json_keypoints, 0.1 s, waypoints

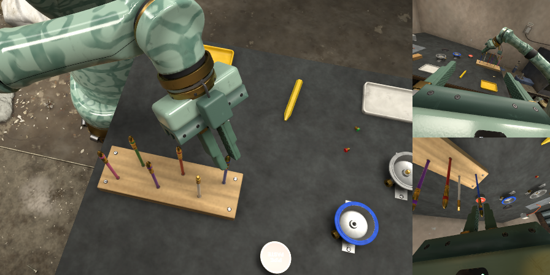R 731 -103 140, 59 1 -81, -3 100 0, 14. L 455 259 241, 67 -74 -10, -74 -67 6, 110. Camera 861 -239 627, -32 24 -92, 60 80 0
{"right": {"points": [659.8, -105.1, 237.1, 731.2, -120.4, 140.3, 730.3, -86.5, 140.2]}, "left": {"points": [374.6, 348.0, 252.5, 406.8, 215.6, 244.7, 502.5, 303.2, 236.5]}}

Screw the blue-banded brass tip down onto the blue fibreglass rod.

{"right": {"points": [665.8, -130.5, 236.7, 737.9, -121.9, 139.8, 726.2, -90.1, 139.8]}, "left": {"points": [375.1, 347.9, 252.6, 406.1, 215.2, 245.0, 502.7, 301.9, 237.0]}}
